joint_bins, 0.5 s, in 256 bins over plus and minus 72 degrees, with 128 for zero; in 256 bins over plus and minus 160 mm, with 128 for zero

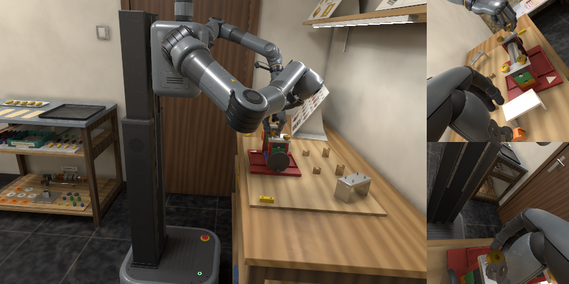R joints 43 47 -45 116 102 -92 -72, 403 -64 942, 0 2 -100, -78 63 1, 18, tips 16 28 123, 25 64 125, 6 63 125, -13 42 56. L joints 44 103 -53 126 125 -46 -52, 448 269 985, 0 0 -100, -28 96 0, 35, tips 17 -21 123, 26 -72 124, 6 -72 124, -13 -40 67. Torso joints 686. Base. Camera 238 -1076 1283, -5 93 -37, 100 7 4

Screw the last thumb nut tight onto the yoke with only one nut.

124 129 127 128 124 133 130 10 129 128 129 128 128 128 128 128 128 128 129 128 128 128 128 128 128 128 128 93 128 128 128 128 128 128 128 128 128 128 128 128 128 128 128 128
